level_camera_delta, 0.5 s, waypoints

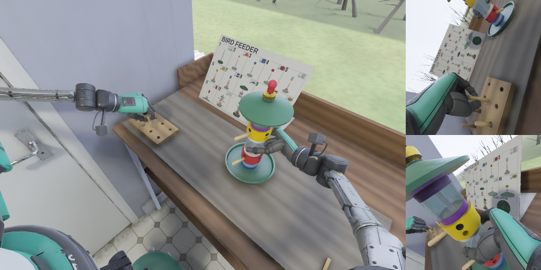R 145 463 387, -89 39 22, 24 -1 97, 42, tips 16 16 124, 24 71 125, 6 75 125, -10 44 56, -22 42 51. L -216 492 531, 8 91 41, -96 18 -22, 0, tips 19 -40 124, 18 -62 126, 6 -44 74, -10 -40 66, -21 -39 60. Base. Camera 1538, -1 74 67, 100 1 0

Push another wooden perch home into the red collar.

R500502498500501500485t504548482i497477492m500477491r500499500l501499501 L580500490455490482500t500496499i499502499m500500500r500500500l500500499 B500500500
